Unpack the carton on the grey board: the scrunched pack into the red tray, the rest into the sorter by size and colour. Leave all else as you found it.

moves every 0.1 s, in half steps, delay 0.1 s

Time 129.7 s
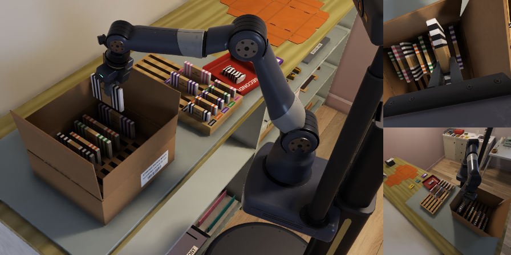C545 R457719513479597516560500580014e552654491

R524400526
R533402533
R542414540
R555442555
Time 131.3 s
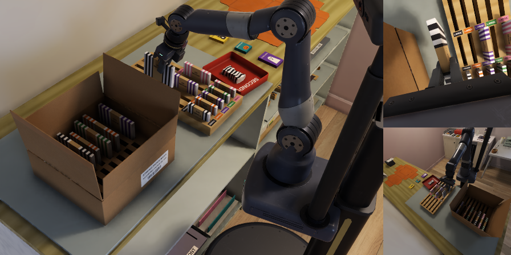C545 R496728549474595519560500580014e579643497

R538582531503500503500
R530570524
R520552514
R511528507
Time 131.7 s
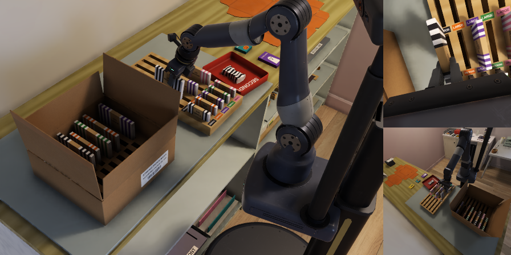C545 R504746556472594521559500580014e577644502

hold
R500498500501500502500
hold
hold
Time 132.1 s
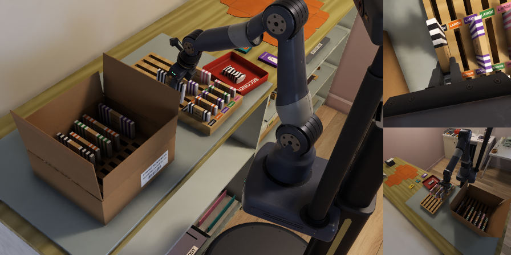C545 R505750557472594521560500580014e576645503

hold
R502498499
hold
R499498498
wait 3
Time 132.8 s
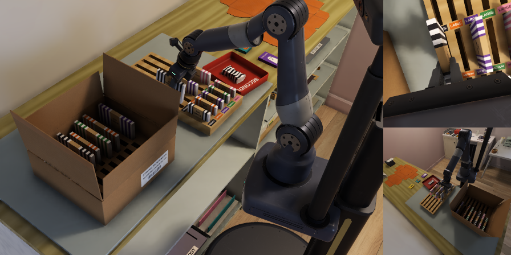C545 R505750556472594521559500580014e576645503

R504508499
R506518498
R506520498
R504516499
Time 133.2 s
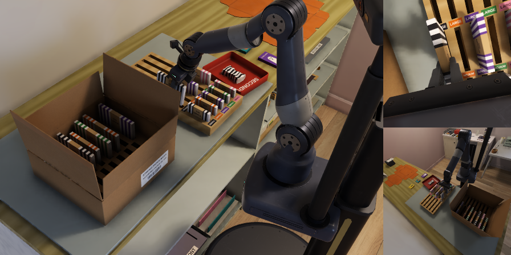C545 R505752556472594521559500580014e575645503

R506514498
R507512495497500499500
R504514499495500493500
R501518502492500488500
